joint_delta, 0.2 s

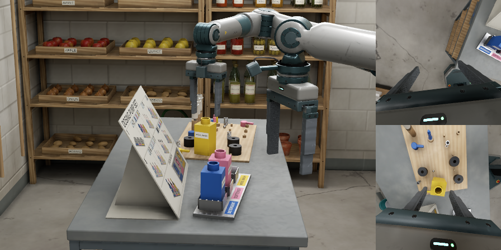R joints 112 70 -110 106 -83 89 -8, 538 -470 154, 0 0 -100, -67 74 0, 74. L joints 107 42 -95 82 -79 98 -140, 674 310 254, 0 0 -100, 0 -100 0, 128. Torso joints 710. Base. Camera 1323 1401 679, -35 -90 -27, -93 36 0

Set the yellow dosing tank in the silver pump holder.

R491499498501495490502500 B500500500
